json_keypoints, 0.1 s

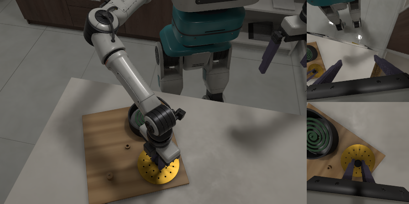R 567 -312 30, 0 0 -100, 89 46 0, 25. L 428 103 261, 0 0 -100, 0 100 0, 128. Base. Camera 881 -391 813, -57 11 -81, 19 98 0
{"right": {"points": [566.7, -311.9, 150.2, 546.9, -322.3, 30.1, 587.3, -301.6, 30.2]}, "left": {"points": [428.2, 102.7, 381.2, 428.2, 176.7, 261.1, 428.4, 28.7, 261.2]}, "base": [0.0, 0.0, 0.000]}

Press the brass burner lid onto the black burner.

{"right": {"points": [566.7, -311.9, 150.2, 557.9, -316.5, 30.2, 576.1, -307.2, 30.3]}, "left": {"points": [428.1, 102.7, 381.2, 428.2, 176.6, 261.1, 428.3, 28.6, 261.2]}, "base": [-0.1, 0.0, 0.000]}
